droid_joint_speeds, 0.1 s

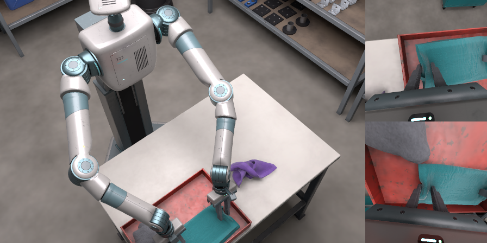R joints 79 32 -109 61 -88 46 -147, 798 -280 29, 28 14 -95, 0 99 14, 33. L joints 77 -1 -107 45 85 -52 52, 799 -41 28, 27 -13 -95, 0 -99 14, 33. Torso joints 791. Base. Camera 1256 -505 1690, -48 31 -82, 61 79 -6

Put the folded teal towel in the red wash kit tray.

[0.04, 0.07, 0.02, 0.06, 0.03, 0.05, -0.02, 0.59, 0.07, 0.12, -0.03, 0.25, -0.08, 0.00, 0.21, 0.62, 0.000, 0.000, 0.000, 0.00]
